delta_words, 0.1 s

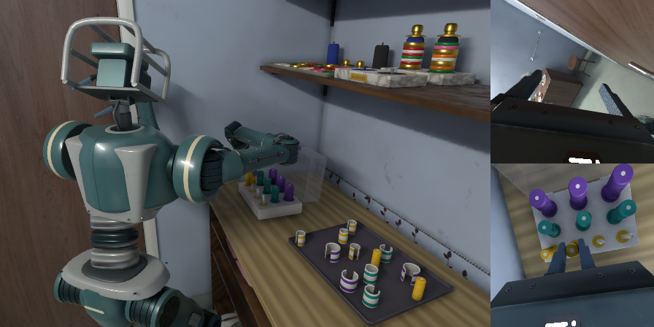R 44 525 1258, 41 90 14, 31 0 -95, 23. L -564 215 1144, -87 44 -22, 35 87 36, 110. Base. Camera 667, 0 36 93, 100 -1 0

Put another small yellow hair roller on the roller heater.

R down 14 tipaway 0 close 4 L right 0
